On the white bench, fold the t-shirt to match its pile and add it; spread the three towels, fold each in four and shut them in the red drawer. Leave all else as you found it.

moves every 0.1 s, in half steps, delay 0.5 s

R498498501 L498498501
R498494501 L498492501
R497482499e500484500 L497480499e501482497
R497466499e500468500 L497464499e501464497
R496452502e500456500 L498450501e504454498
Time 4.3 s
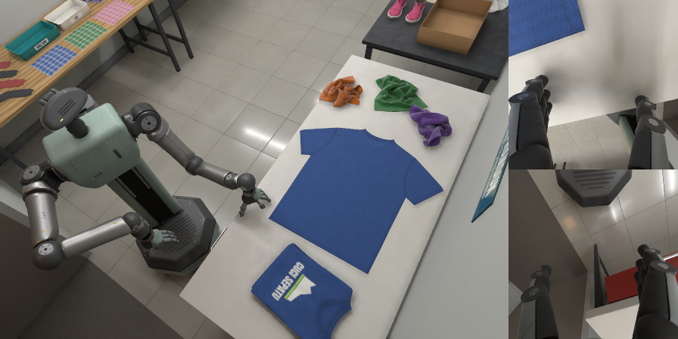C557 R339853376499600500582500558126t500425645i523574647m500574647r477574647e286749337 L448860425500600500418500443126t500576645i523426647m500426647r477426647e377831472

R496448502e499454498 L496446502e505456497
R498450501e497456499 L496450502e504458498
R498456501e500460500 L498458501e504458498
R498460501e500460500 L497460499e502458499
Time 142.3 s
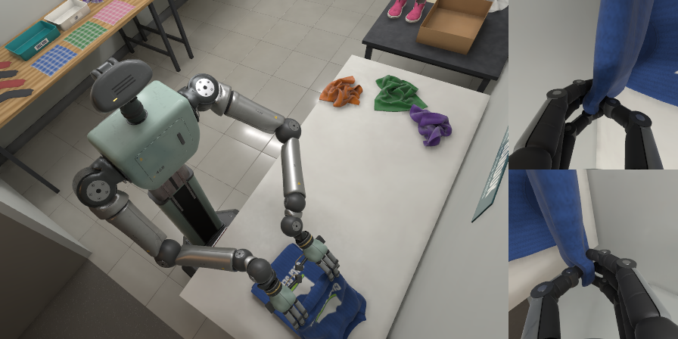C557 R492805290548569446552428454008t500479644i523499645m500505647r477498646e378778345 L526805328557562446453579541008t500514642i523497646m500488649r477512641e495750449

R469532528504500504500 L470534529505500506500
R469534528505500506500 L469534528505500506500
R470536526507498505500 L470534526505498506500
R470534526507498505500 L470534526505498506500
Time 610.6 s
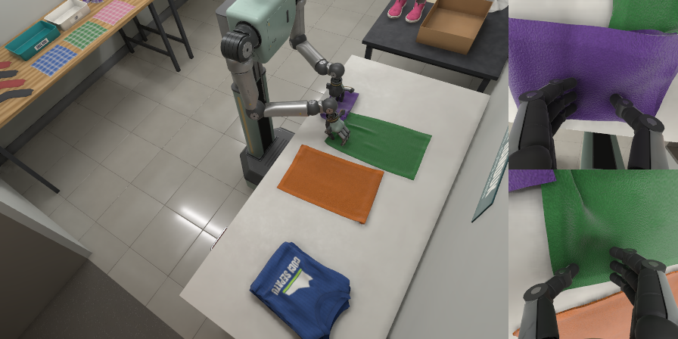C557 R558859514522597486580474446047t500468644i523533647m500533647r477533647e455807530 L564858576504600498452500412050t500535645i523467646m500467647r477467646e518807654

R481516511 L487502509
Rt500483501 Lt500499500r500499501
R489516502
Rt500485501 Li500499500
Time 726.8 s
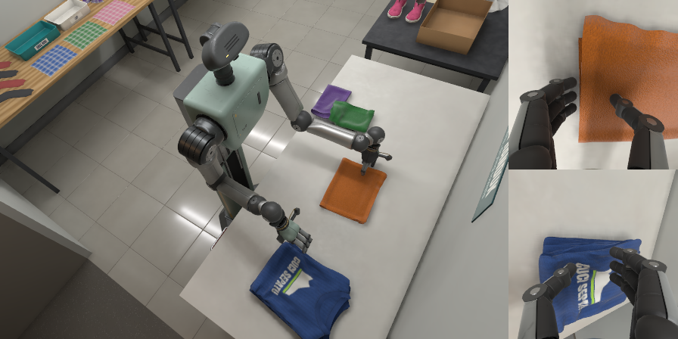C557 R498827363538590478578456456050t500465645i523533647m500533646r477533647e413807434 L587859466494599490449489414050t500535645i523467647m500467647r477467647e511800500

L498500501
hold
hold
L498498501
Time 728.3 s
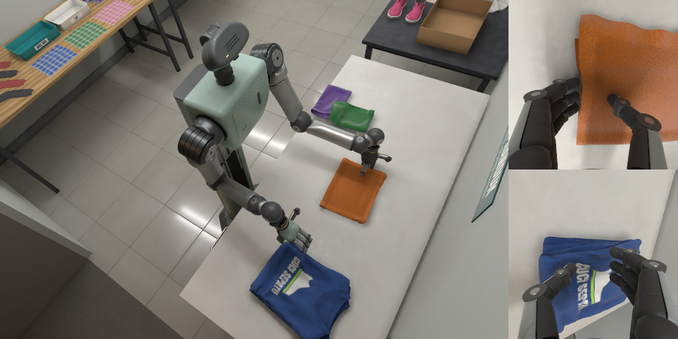C557 R498827363538590478578456456050t500465645i523533647m500533646r477533647e413807434 L586860464494599490449489414038t500529645i523474647m500473647r477473647e510800499

L495502496t500495500i500506500m500505500r500505500
L495500496t500495500i500506500m500505500r500505500
L494500494t500495500i500506500m500505500r500505500
L494502494t500495500i500506500m500505500r500505500
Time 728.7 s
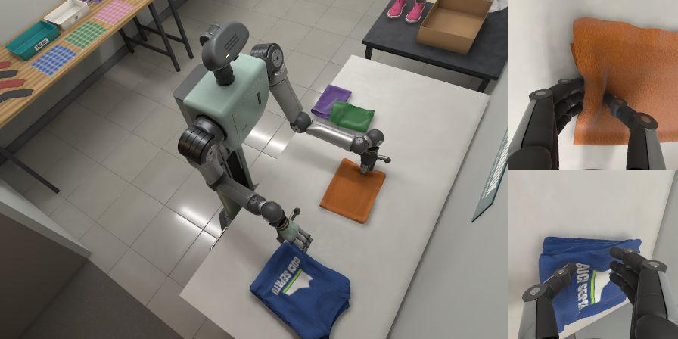C557 R498827363538590478578456456050t500465645i523533647m500533646r477533647e413807434 L586860463494599490449489414027t500523645i523480647m500479647r477479647e510800498

L494502494i500506500m500506500r500505500
Lt500496501i500507500m500506500r500506500
Lt500496500i500507499m500507499r500506499
Lt500495500i500508499m500507499r500506500
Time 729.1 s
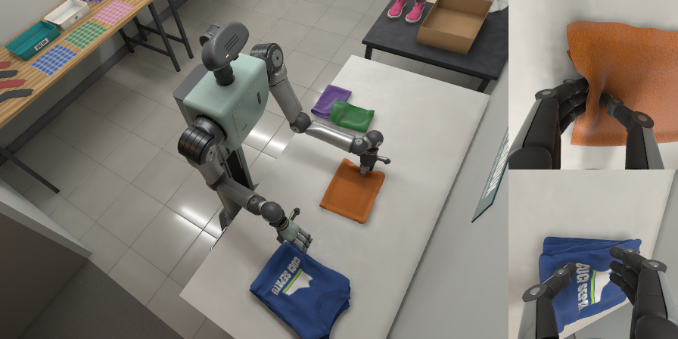C557 R498827363538590478578456456050t500465645i523533647m500533646r477533647e413807434 L585861462494599490449489414017t500518645i523486647m500484647r477484647e510800498

Lt500499500i500508499m500508499r500506500
Li500508499m500503499r500506500
Lt500499499r500507499
L497502499r500507499
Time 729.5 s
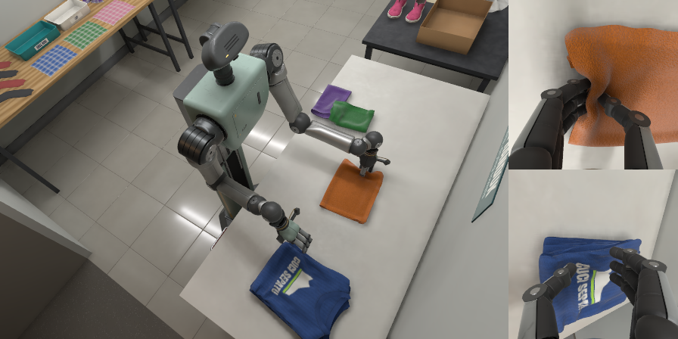C557 R498827363538590478578456456050t500465645i523533647m500533647r477533647e413807434 L584860461495599490449489414012t500516645i523490648m500487648r477489647e509800497

Lt500494498i500505498m500505498r500504498
Lt500484494i500510495m500510496r500507496
Lt500476489i500514493m500514494r500511494
L497502502t500473487i500515493m500516494r500512494
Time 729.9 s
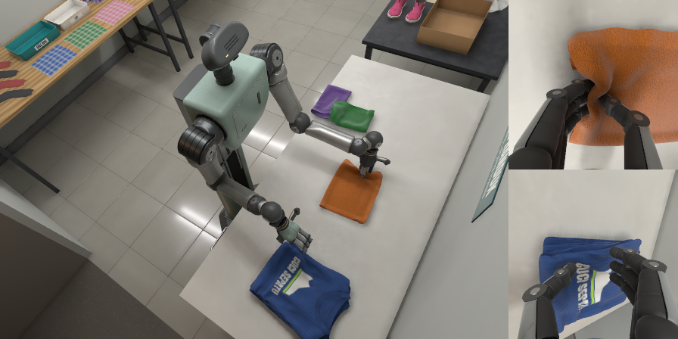C557 R498827363538590478578456456050t500465645i523533647m500533646r477533647e413807433 L585860461495599490449489414012t500518646i523495648m500488648r477493648e509800497

Lt500475487
hold
Lm500516493
hold
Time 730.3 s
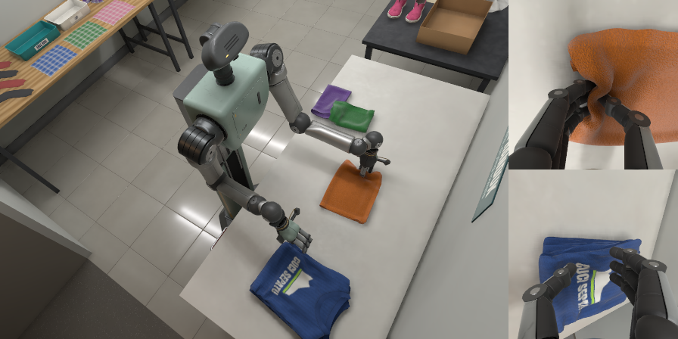C557 R498827363538590478578456456050t500465645i523533647m500533646r477533647e413807433 L584860461494599490449489414009t500515645i523500646m500489647r477498645e509800497

hold
L497490499502500499500
L494480499
L492474495502500496500
L492468491501500494500
L490464487503500493500
L489464486504500495500t500477488
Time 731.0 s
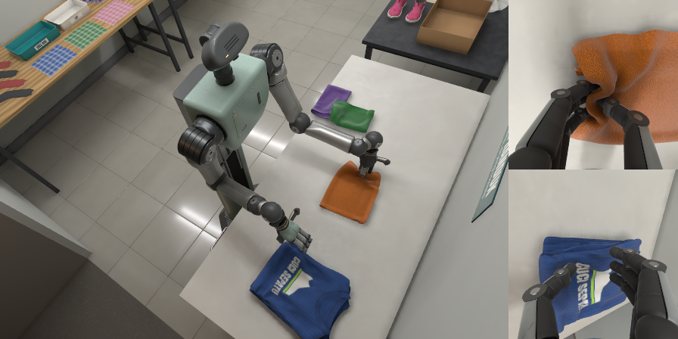C557 R498828363538590478578456456050t500465645i523533647m500533647r477533647e413807433 L584859461495599491449489414007t500514645i523502646m500489647r477499645e510800498

L488466484506498494500
L487466480508498490500
L485470476508498490500
L483472476509500492500
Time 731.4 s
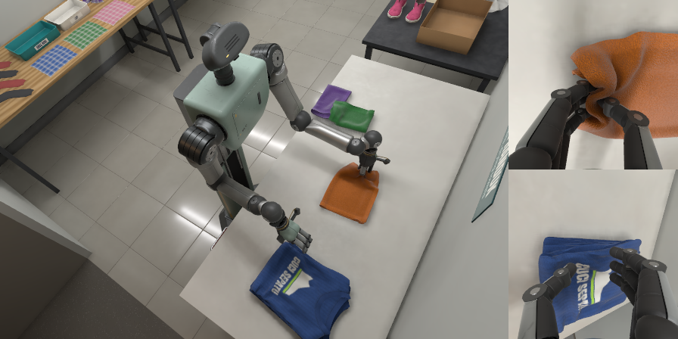C557 R498827363538590478578456456050t500465645i523533647m500533646r477533647e413807434 L583854459498600492449492414007t500514644i523502646m500489647r477500645e511801503

L484476477507500493500
L486482481506498494500
Li500510494
L496494498
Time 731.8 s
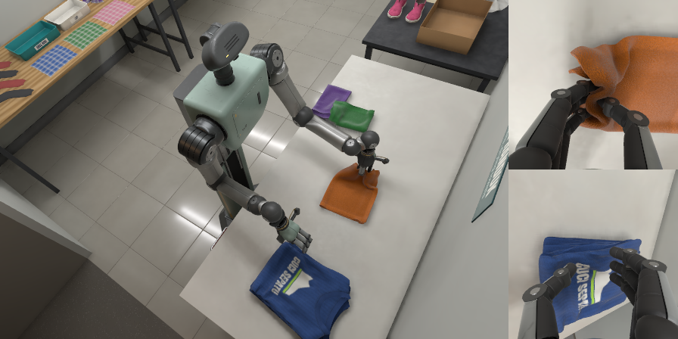C557 R498827363538590478578456456050t500465645i523533647m500533646r477533647e413807434 L581847455504600498450500413007t500514644i523502646m500489647r477500645e516800509

hold
hold
hold
B500497500
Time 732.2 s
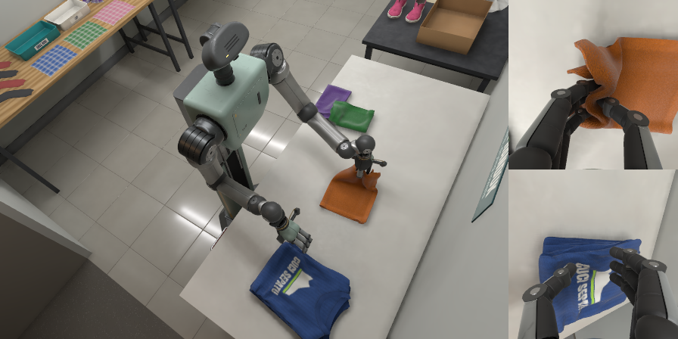C557 R498827363538590478578456456050t500465645i523533647m500533647r477533647e413807434 L579843450509600503451507413007t500514644i523501646m500489647r477500645e520798511

B500486500
B501471500
L493498493502500499500 B502459500
B502454500
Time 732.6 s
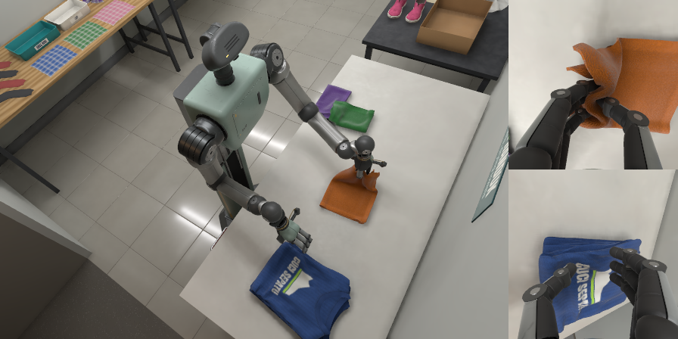C557 R498827363538590478578456456050t500465645i523533647m500533646r477533647e413807434 L578843450509600503451507413007t500514644i523502646m500489647r477500645e520798511

B501459500
B501474500
hold
hold
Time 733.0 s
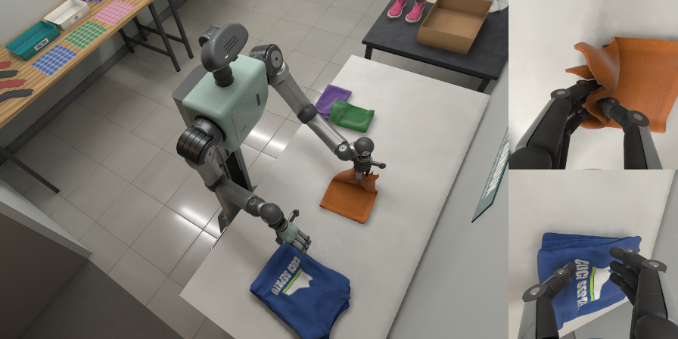C557 R495827357538590478578456456050t500465645i523533647m500533646r477533647e409806425 L575843445509600502451506413007t500514644i523502646m500489647r477500645e515798501

hold
L498498501
hold
hold
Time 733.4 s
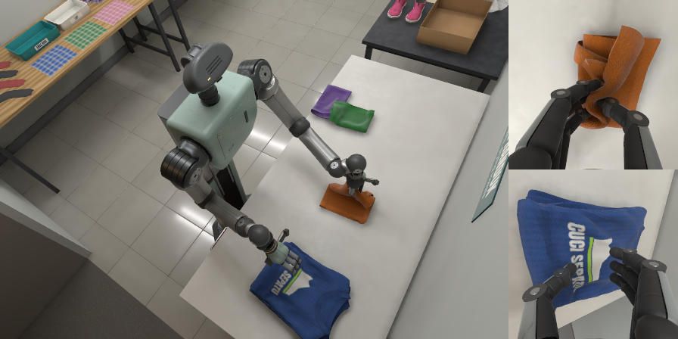C557 R485828341539590479578456455050t500465645i523533647m500533646r477533647e401807413 L566842428510599504451508413007t500513644i523502646m500489647r477500645e508798490

hold
hold
hold
hold
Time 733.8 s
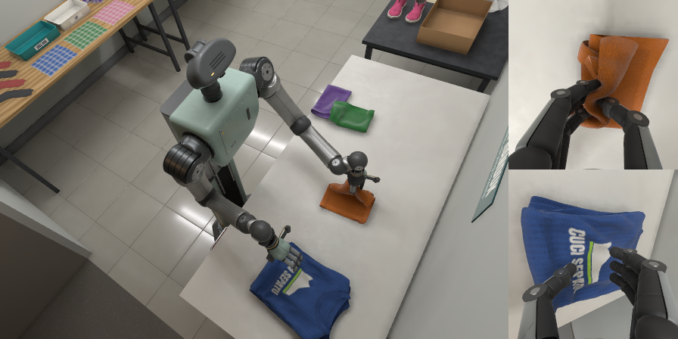C557 R488827345538590478578456456050t500465645i523533647m500533646r477533647e402807414 L568843432509600503451507413007t500513644i523502646m500489647r477500645e509798491

hold
L492500491505500497500
L487502482510500494500
L486502478513498494500
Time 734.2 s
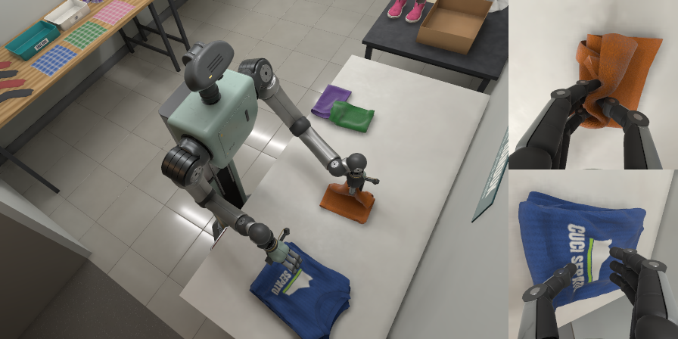C557 R487827344538590478578456456050t500465645i523533647m500533647r477533647e402807414 L567843431509600503451507413007t500513644i523502646m500489647r477500645e509798491

L487504480515498493500
L486508481515498491500
L485510479515498491500
L486510478516500492500
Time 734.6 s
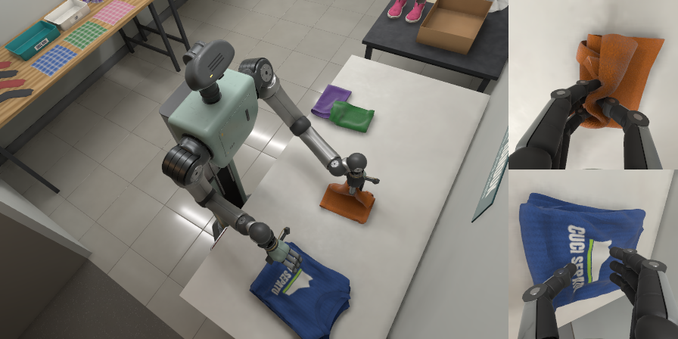C557 R487827344538590478578456456050t500465645i523533647m500533646r477533647e402807414 L566843430510599506451510413007t500513644i523502646m500489647r477500645e511797491

L487510480519500493500
L486514481517498494500
L489516483516498495500
L492516486514498496500
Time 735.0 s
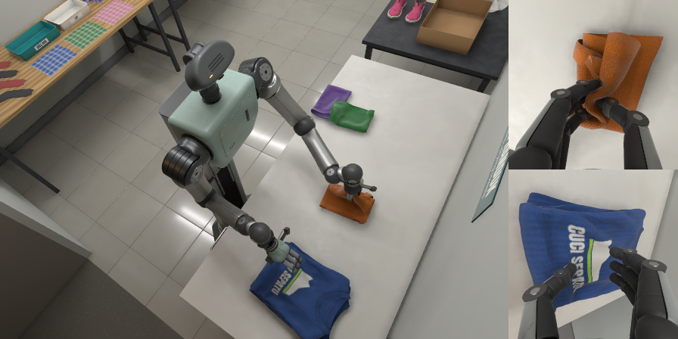C557 R487827344538590478578456456050t500465645i523533647m500533646r477533647e402807414 L564845424517597519454524415007t500513644i523501646m500489648r477500645e515794487

L493516488512498497500
L492514491512498497500
L494512494510500496500
L496506498505500497500
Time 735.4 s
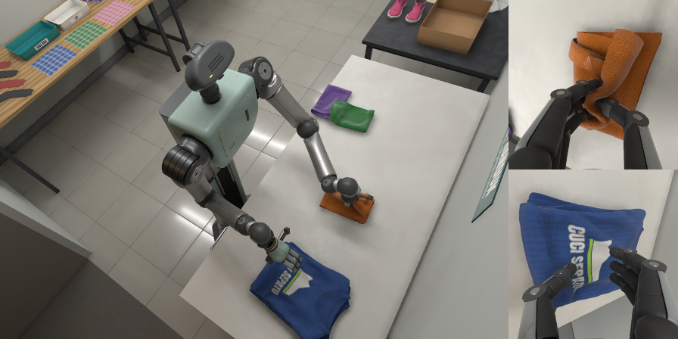C557 R487828344538590478578456456050t500465645i523533647m500533646r477533647e402807414 L562848421520593530455536418006t500513644i523501646m500489648r477499645e517791479

hold
L498498501
hold
Lt500480490i500510495m500516493r500508496
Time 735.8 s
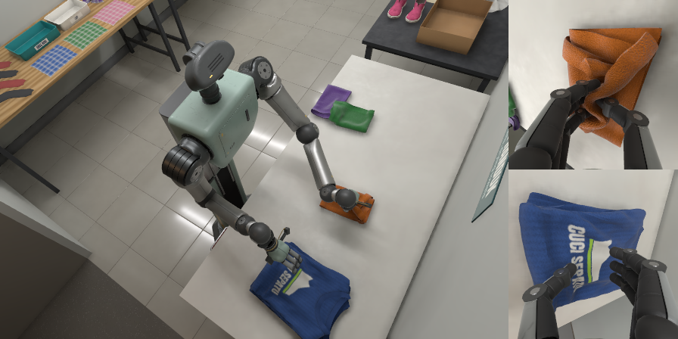C557 R487827344538590478578456456050t500465645i523533647m500533647r477533647e402807414 L560851418522589540457546422006t500512643i523501646m500488648r477499645e515789472

L498498501497500502500t500490495i500499498m500506496r500497499
L498498501495500503500t500510501i500484501m500488499r500481502
L498496501495498503500t500525502i500464501m500482499r500468502
L499496498493498504500t500529502i500466501m500476499r500470502
L498498497493500504500t500524501r500480500
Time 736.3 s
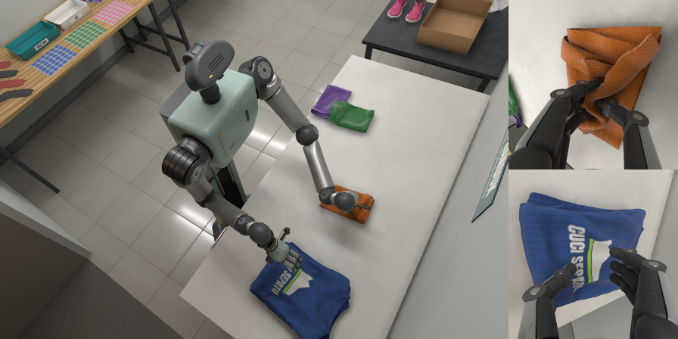C557 R487828344538590478578456456050t500465645i523533647m500533647r477533647e402807414 L560852418523588541458547422006t500512643i523501646m500488648r477499645e515789471

L495498496492500502500t500512500i500488499m500489500r500488499
L495498496492498502500t500504500m500496500
L495498496493498504500r500497500
L493498493493500504500
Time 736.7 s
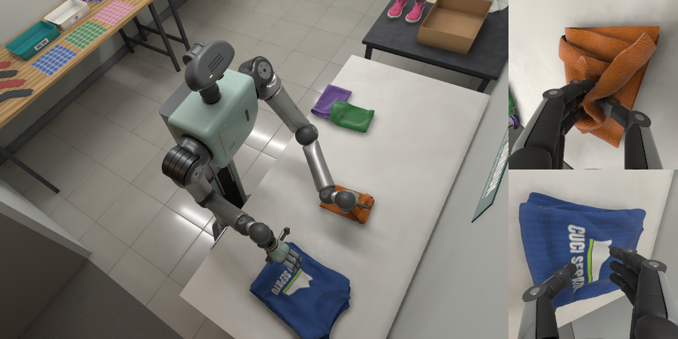C557 R487827344538590478578456456050t500465645i523533647m500533647r477533647e402807414 L560852418520591537457542420038t500528645i523474647m500473647r477474647e515790472

L493498493493500504500
L493498493492498502500
L492498491490498504500
L492498486490500504500
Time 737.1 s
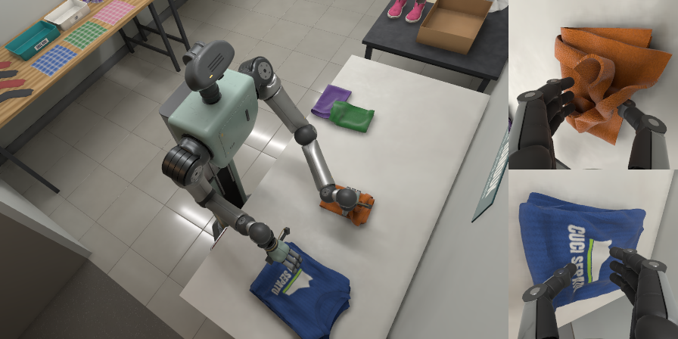C557 R487827344538590478578456456050t500465645i523533647m500533646r477533647e402807414 L559852416517593533457537418060t500540645i523462647m500462647r477463647e513791473

L488500481490502504500
L483502476490502504500
L480502472489500502500
L482502471488500503500
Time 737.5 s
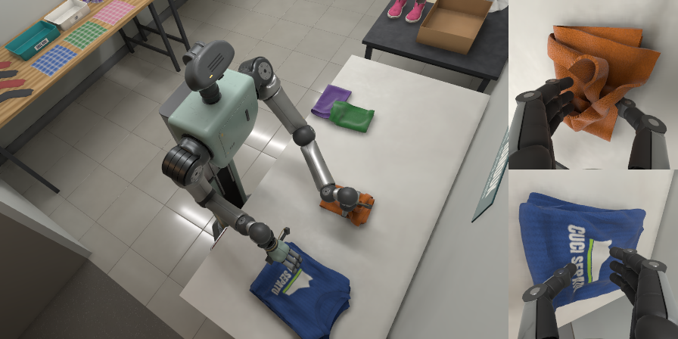C557 R487828344538590478578456456050t500465645i523533647m500533647r477533647e402807414 L558852414514595527456530415060t500540645i523462647m500462647r477462647e511792473

L482502471488500503500
L483502476490500504500
L486500481489500502500
L488490484490502499500
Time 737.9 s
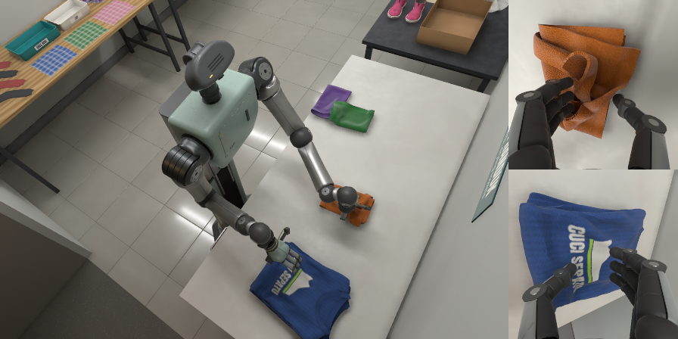C557 R487828344538590478578456456050t500465645i523533647m500533646r477533647e402807414 L555853409512597520455523414060t500540645i523462647m500462647r477462647e507794470

L490478487491502496500
L492468491492500495500
L494460494492500495500
L496458500492502495500
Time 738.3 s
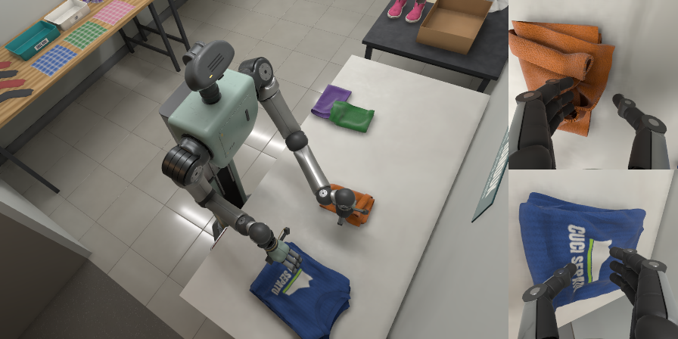C557 R487828344538590478578456456050t500465645i523533647m500533647r477533647e402807414 L552853403509599513454516412060t500540645i523462647m500462647r477462647e502795467

L501460509492502495500
L506462522492502495500
L511462533491504496500
L512466542491504496500
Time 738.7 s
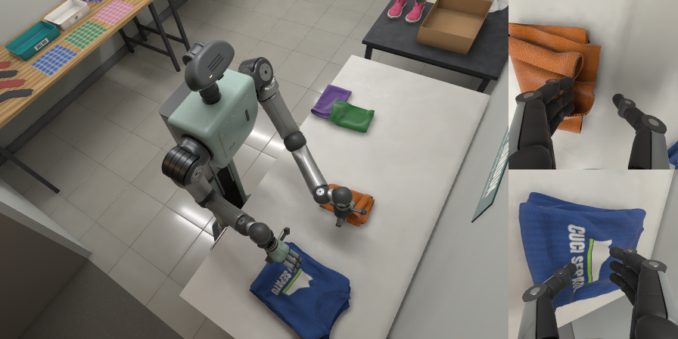C557 R487828344538590478578456456050t500465645i523533647m500533646r477533647e402807414 L550847400513599506454511412060t500540645i523462647m500462647r477462647e503795470

L516468544491504496500
L516476544491504496500
L514484545
L511488545496502500500
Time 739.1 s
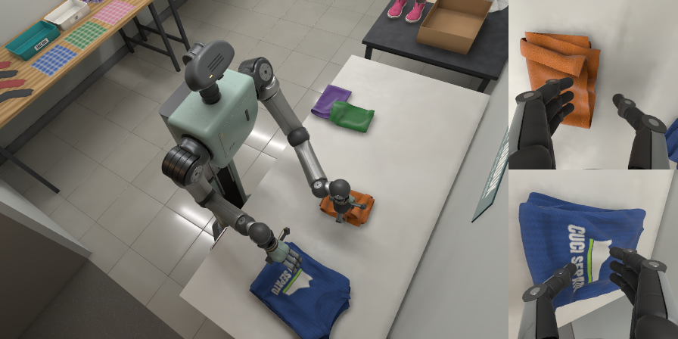C557 R487828344538590478578456456050t500465645i523533647m500533646r477533647e402807414 L552839404516599499452507412060t500540645i523462647m500462647r477462647e507796478

L508488544
L506492548497502502500
L507492550497502502500e495504534
L505494551497502502500
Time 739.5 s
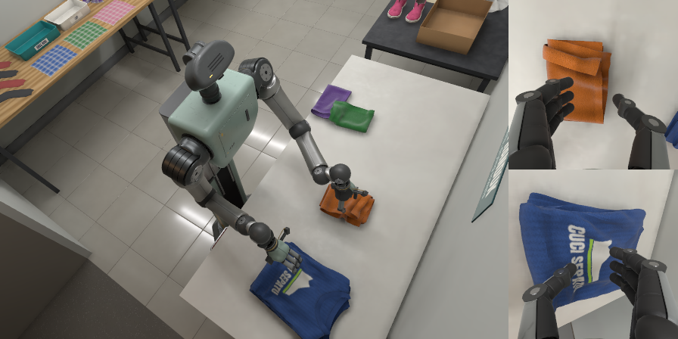C557 R487827344538590478578456456050t500465645i523533647m500533647r477533647e402807414 L555834413519598492450503413060t500540645i523462647m500462647r477462647e508798489

L504494552497502502500
L501498551497502502500
L503498547
L503498531498500501500
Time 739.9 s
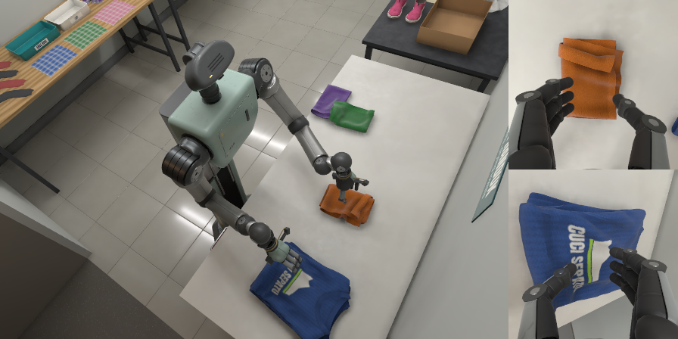C557 R487827344538590478578456456050t500465645i523533647m500533646r477533647e402807414 L557832423517598489449499414060t500540645i523462647m500462647r477462647e506799497

L500498512
hold
hold
hold
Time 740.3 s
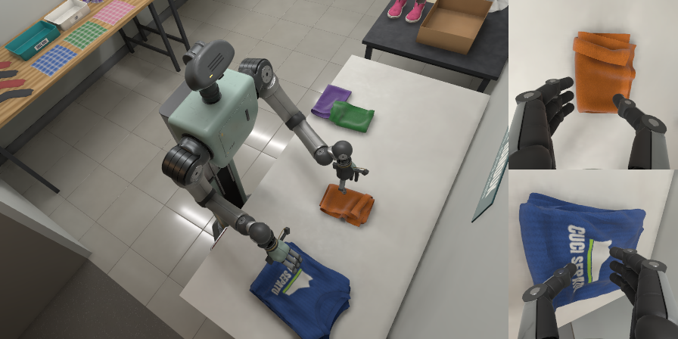C557 R487827344538590478578456456050t500465645i523533647m500533647r477533647e402807414 L558831434516598486448497415060t500540645i523462647m500462647r477462647e503801504

hold
L494508490506500499500
L491520477512500497500
L492524472514500496500
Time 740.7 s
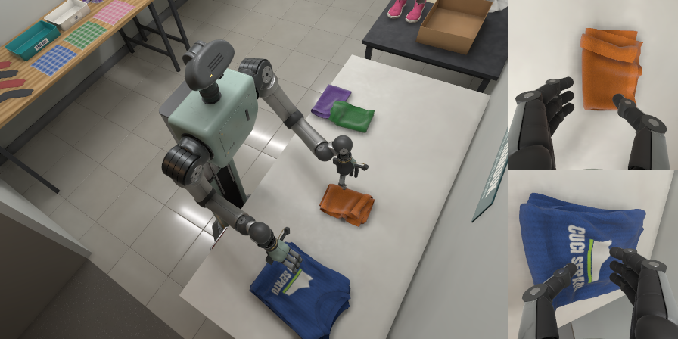C557 R487828344538590478578456456050t500465645i523533647m500533647r477533647e402807414 L558831435516598486448496415060t500540645i523462647m500462647r477462647e502801505

L492522472513500494500
L493522474513500494500
L495524477514500496500
L497524480514500496500
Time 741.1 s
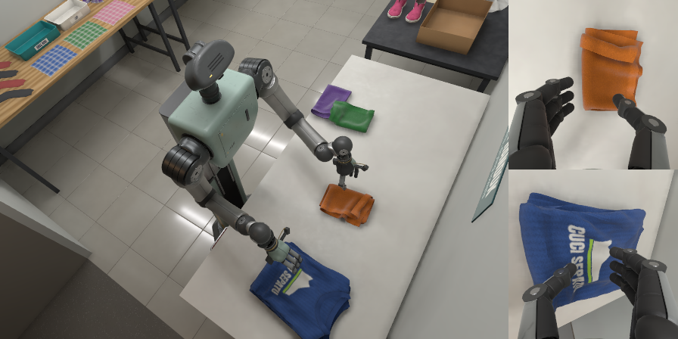C557 R487827344538590478578456456050t500465645i523533647m500533646r477533647e402807414 L558834433517598490448500415060t500540645i523462647m500462647r477462647e504800504

L500524481514500496500
L504524483511502495500
L506522487510502496500
L508524490
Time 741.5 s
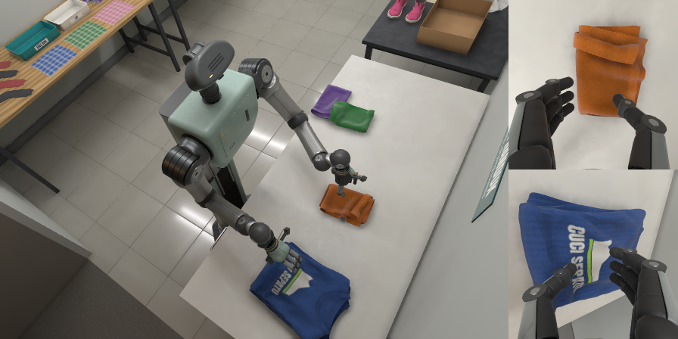C557 R487827344538590478578456456050t500465645i523533647m500533646r477533647e402807414 L557839427520598501448511415060t500540645i523462647m500462647r477462647e509798499

L510528489
L511528491
L513524490
L514518489
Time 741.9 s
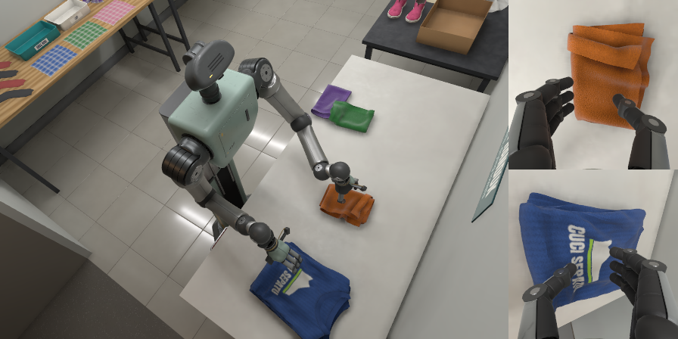C557 R487828344538590478578456456050t500465645i523533647m500533646r477533647e402807414 L558845424522597510448521417060t500540645i523462647m500462647r477462647e511797494

L514512489
L517504489
L519500488
L519498488
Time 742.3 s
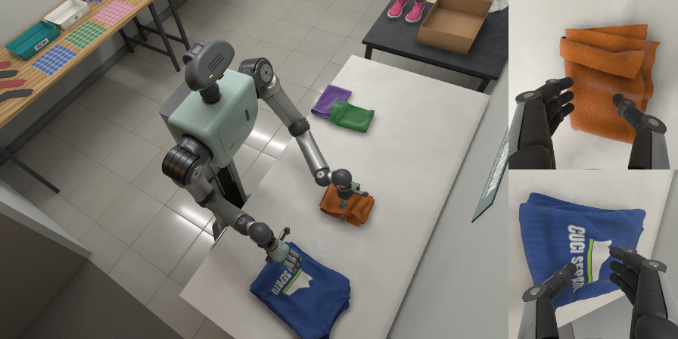C557 R487827344538590478578456456050t500465645i523533647m500533646r477533647e402807414 L561851421522597511448521417060t500540645i523462647m500462647r477462647e506799488

L518496487
L519490486
L519484488
L520480487t500500499
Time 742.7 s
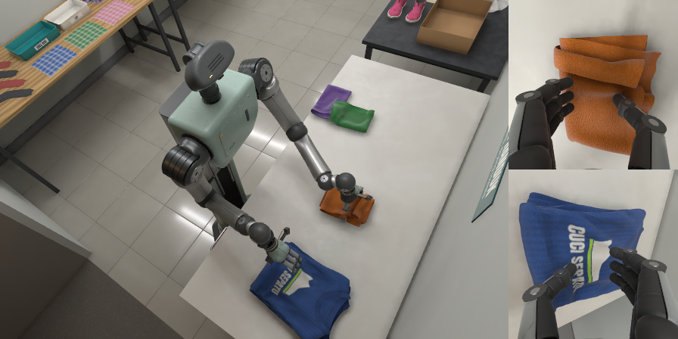C557 R487827344538590478578456456050t500465645i523533647m500533646r477533647e402807414 L565853419522597511448521417060t500540645i523462647m500462647r477462647e505798482

L520480487
L521480485
L521484485
L520492483
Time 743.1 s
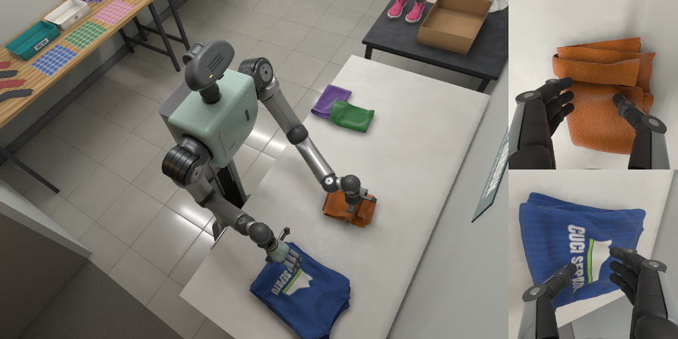C557 R487828344538590478578456456050t500465645i523533647m500533646r477533647e402807414 L569851416522597511448521417060t500539645i523462647m500462647r477462647e506797478

L519498486t500500501
L511500491
hold
hold
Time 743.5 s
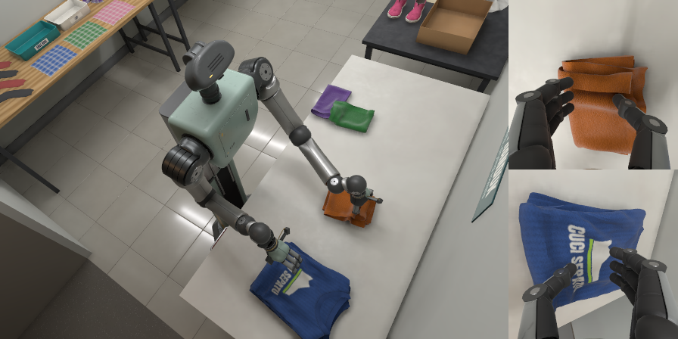C557 R487827344538590478578456456050t500465645i523533647m500533647r477533647e402807414 L574848412522597511448521417059t500539644i523462647m500462647r477462647e509794473

hold
L510504494
L523508484
L529512478
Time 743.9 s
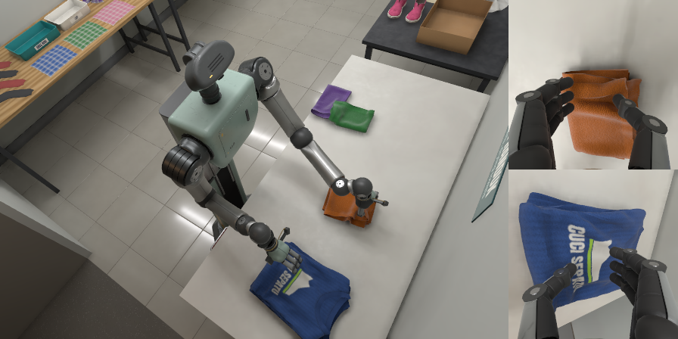C557 R487828344538590478578456456050t500465645i523533647m500533646r477533647e402807414 L577848410522597511448521417060t500540645i523462647m500462647r477462647e509792469

L529514478501498497500
L528512480
L524508483499500498500
L516496488
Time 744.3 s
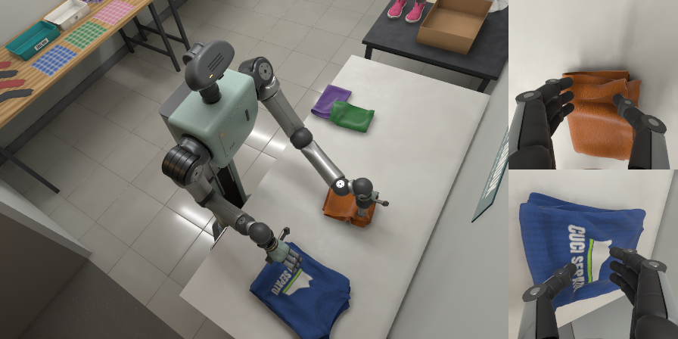C557 R487827344538590478578456456050t500465645i523533647m500533646r477533647e402807414 L578849409522597510448521417059t500539645i523462647m500462647r477462647e509791466

L510482494
L508468498
L506460501
L503462505497500502500
